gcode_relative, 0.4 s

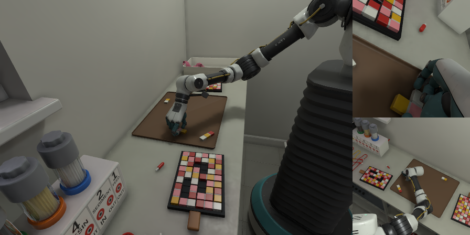R 496 -500 10, 0 0 -100, 96 28 -1, 26, tips 16 19 107, 16 75 108, 7 44 73, -10 40 65, -21 40 58. Base. Camera 958 9 526, -56 -64 -53, -72 69 -7

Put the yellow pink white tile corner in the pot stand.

G91 G1 X3.2 Y5.7 Z27.1 A0.1 B0.0 C-2.0 S10.6
M100 (thumb) 0.1 2.4 0.3
M100 (index) 1.0 -2.6 -0.7
M100 (middle) 0.0 0.1 -3.7
M100 (ring) 0.1 -0.1 -2.2
M100 (little) -0.3 0.1 -2.7
